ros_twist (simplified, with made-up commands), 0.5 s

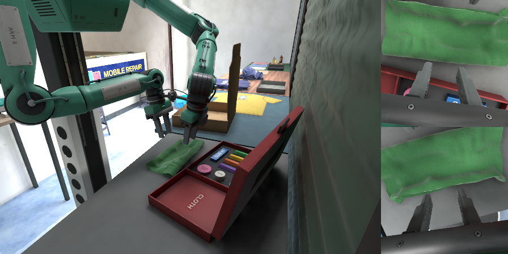R 368 9 96, 23 -2 -97, -10 -100 0, 38. L 478 1 98, -22 3 -98, 11 99 1, 38. Base. Camera 779 -627 448, -39 83 -40, 91 42 -1

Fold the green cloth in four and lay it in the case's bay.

right_twist: {linear: {x: 0.016, y: 0.007, z: -0.119}, angular: {x: -0.01, y: -0.07, z: 0.11}}
right_gripper: {position: 0.038}
left_twist: {linear: {x: -0.010, y: 0.018, z: -0.121}, angular: {x: 0.00, y: 0.07, z: 0.11}}
left_gripper: {position: 0.041}
cmd_vel: {linear: {x: 0.000, y: 0.000}, angular: {z: 0.000}}
